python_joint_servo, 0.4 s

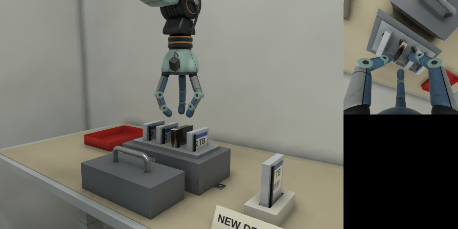R joints 2 33 64 0 72 -93, 589 -20 169, -1 0 -100, -2 100 0, 41, tips 0 -28 147, 25 14 147, -25 14 147. Torso joints 155. Camera 41 -465 290, 74 64 -18, 65 -76 0
arm.servo_j([0.034, 0.573, 1.115, 0.007, 1.261, -1.630])
arm.gripper.move(0.041)
arm.move_thumb(0.000, -0.028, 0.147)
arm.move_index(0.025, 0.014, 0.147)
arm.move_middle(-0.025, 0.014, 0.147)
torso.move(0.155)

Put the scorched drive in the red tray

arm.servo_j([0.033, 0.574, 1.125, 0.002, 1.248, -1.628])
arm.move_index(0.024, 0.015, 0.147)
arm.move_middle(-0.024, 0.015, 0.147)
